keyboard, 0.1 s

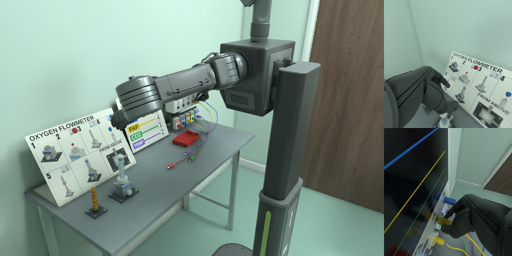R 35 562 1734, -63 77 1, 53 42 74, 5, tips 10 27 104, 13 52 105, 6 37 53, -8 36 47, -18 35 43. L -268 424 1003, -30 77 57, 88 0 47, 21, tips 13 -16 104, 13 -63 106, 5 -36 62, -8 -34 55, -18 -33 50. Base. Camera 736, 1 40 92, 100 -1 0

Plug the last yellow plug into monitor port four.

R> d1 z2 thumb 0 -2 0 index 0 1 0 L> x1
